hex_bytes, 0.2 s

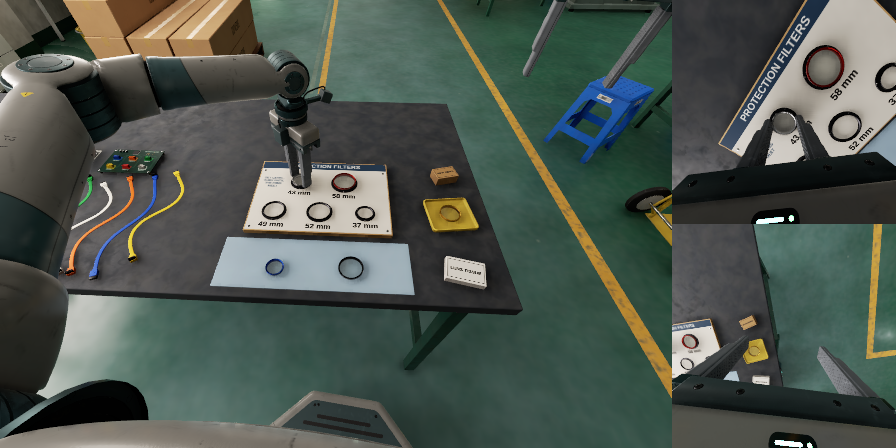R 440 244 558, 0 100 0, 94 0 -34, 128. L -94 508 565, 0 100 0, 65 0 -76, 45. Camera 1340, 0 78 62, 100 0 0

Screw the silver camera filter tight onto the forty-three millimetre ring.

80080080080080080000080080080080080080092C
